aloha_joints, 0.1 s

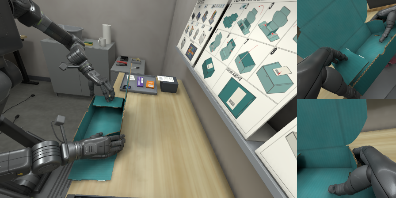R joints 17 38 -45 89 54 -5 39, 496 -112 836, 25 78 -58, 96 -11 27, 82, tips 31 2 125, 20 100 125, 4 97 125, -12 94 121, -26 96 107. L joints 32 44 -62 124 12 -58 56, 403 82 893, 19 -18 -97, -91 35 -24, 90, tips 16 4 125, 22 -96 127, 4 -106 125, -12 -104 121, -27 -100 105. Torso joints 360. Base. Camera 591 -503 1303, 7 83 -55, 99 0 13
[0.558, 0.776, -1.086, 2.168, 0.214, -1.021, 0.973, 0.94, 0.016, 0.004, 0.125, 0.022, -0.096, 0.127, 0.004, -0.106, 0.125, -0.012, -0.104, 0.121, -0.027, -0.100, 0.105, 0.298, 0.665, -0.782, 1.561, 0.944, -0.082, 0.680, 0.85, 0.031, 0.002, 0.125, 0.020, 0.100, 0.125, 0.004, 0.097, 0.125, -0.012, 0.094, 0.121, -0.026, 0.096, 0.107, 0.360, 0.000, 0.000, 0.000]

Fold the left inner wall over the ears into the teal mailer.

[0.646, 0.830, -1.140, 2.151, 0.385, -0.948, 0.795, 0.90, 0.015, 0.007, 0.124, 0.021, -0.096, 0.126, 0.004, -0.095, 0.125, -0.012, -0.098, 0.121, -0.028, -0.096, 0.106, 0.294, 0.658, -0.794, 1.544, 0.932, -0.074, 0.666, 0.90, 0.015, -0.003, 0.125, 0.021, 0.098, 0.126, 0.004, 0.097, 0.125, -0.012, 0.093, 0.121, -0.028, 0.094, 0.107, 0.359, 0.000, 0.000, 0.000]
